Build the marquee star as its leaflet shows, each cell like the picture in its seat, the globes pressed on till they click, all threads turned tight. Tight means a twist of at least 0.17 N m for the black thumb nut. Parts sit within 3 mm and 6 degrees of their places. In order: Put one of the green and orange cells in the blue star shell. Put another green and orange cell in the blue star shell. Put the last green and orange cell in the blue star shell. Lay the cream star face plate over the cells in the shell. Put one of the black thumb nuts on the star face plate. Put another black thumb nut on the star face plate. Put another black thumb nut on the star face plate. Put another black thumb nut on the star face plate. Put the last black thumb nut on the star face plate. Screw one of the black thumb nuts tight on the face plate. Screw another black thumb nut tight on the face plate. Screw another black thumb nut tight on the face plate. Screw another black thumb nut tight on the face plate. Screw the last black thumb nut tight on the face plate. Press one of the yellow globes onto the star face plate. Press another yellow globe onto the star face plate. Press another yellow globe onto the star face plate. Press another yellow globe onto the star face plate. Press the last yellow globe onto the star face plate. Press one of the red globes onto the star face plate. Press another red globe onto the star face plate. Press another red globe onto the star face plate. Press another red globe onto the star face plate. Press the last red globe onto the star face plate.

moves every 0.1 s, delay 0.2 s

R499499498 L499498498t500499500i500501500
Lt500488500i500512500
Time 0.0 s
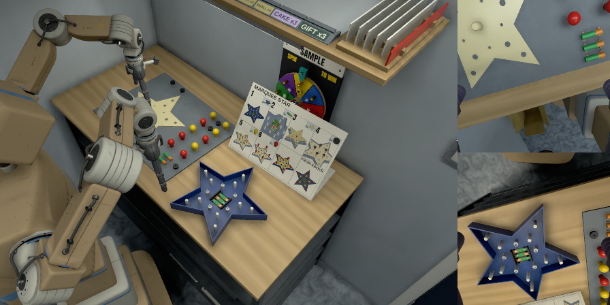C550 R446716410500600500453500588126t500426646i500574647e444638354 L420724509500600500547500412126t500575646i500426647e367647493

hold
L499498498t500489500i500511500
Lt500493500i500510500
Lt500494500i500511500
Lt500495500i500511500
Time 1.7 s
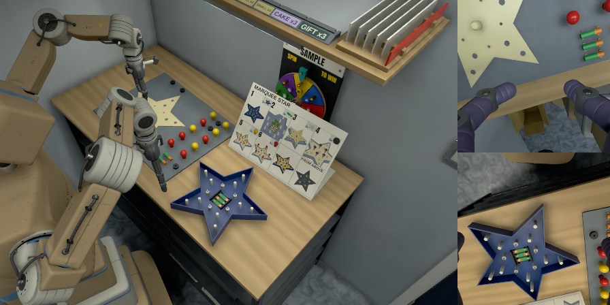C550 R446716410500600500453500588126t500426646i500574647e444638354 L420724508500600500547500412037t500533647i500479647e367647493

R500481498e506492505 L499481498t500495498i500510497e503485500
R500475498e504487506 L499474498t500483493i500529487e504482501
R499471498e501484506 L499470498t500496499i500506498e504480499
R499473498e501484505 L499472498t500481493i500521488e504480499
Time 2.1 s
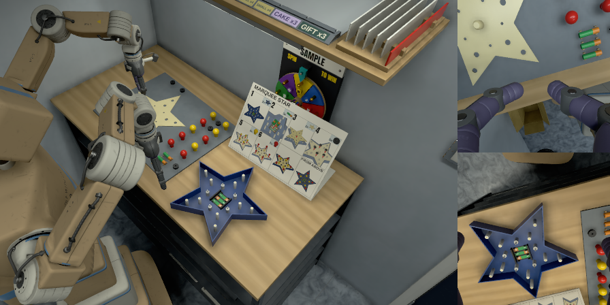C550 R446710410500600500453500588126t500426646i500574647e446635355 L419718508500600500547500412018t500520645i500486645e367641493

R499477498e501484504 L499476498t500504504i500484506e504482500
R499477498e500481503 L499477498e505482500
R499477498e499480503 L500477498i500486506e504482500
R499478498e499480502 L499477498e504482500
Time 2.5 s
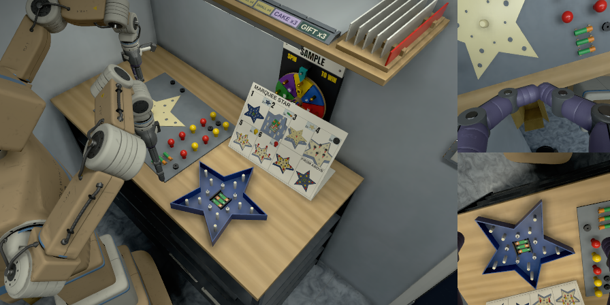C550 R446698410500600500453500588126t500426646i500574647e446627356 L419706508500600500547500412007t500514645i500490644e367632493

R499478498e499479502 L499477498e504481500
R499477497e499479502 L499477498e504480499
R500478497e500480502 L499478498e504480499
R500482498e502482502 L499481498e503482501
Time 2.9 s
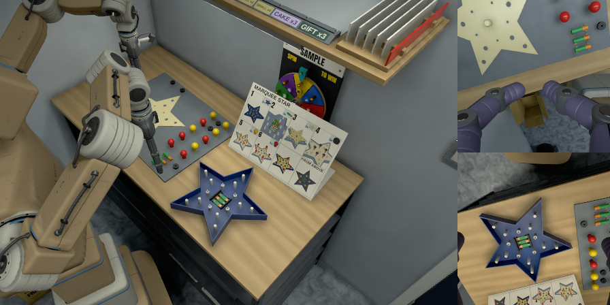C550 R446691411500600500453500588126t500426646i500574647e446618356 L419699508500600500547500412016t500517646i500484646e368624493

R499489498e502488502 L499488498e503488502
Le503496500
L499499498
hold
